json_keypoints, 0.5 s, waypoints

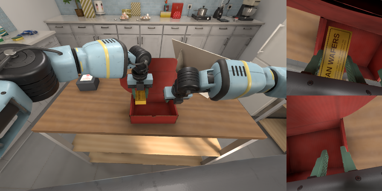R 493 -193 124, 41 -2 -91, -6 -100 0, 30. L 528 -38 139, 0 0 -100, -7 -100 0, 51. Base. Head -7 46. Camera 148 -8 534, 69 -8 -72, -11 -99 0
{"right": {"points": [444.0, -190.6, 233.6, 494.3, -168.3, 124.0, 491.1, -218.2, 123.9]}, "left": {"points": [527.7, -37.6, 258.7, 525.1, -72.7, 138.7, 530.2, -2.3, 138.8]}, "base": [0.0, 0.0, 0.000], "head": [-0.115, 0.804]}

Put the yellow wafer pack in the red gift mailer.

{"right": {"points": [443.8, -191.0, 233.4, 494.2, -168.9, 123.9, 491.0, -218.8, 123.7]}, "left": {"points": [532.0, -46.9, 193.6, 529.6, -80.0, 73.6, 534.4, -13.5, 73.6]}, "base": [0.1, 0.1, 0.000]}
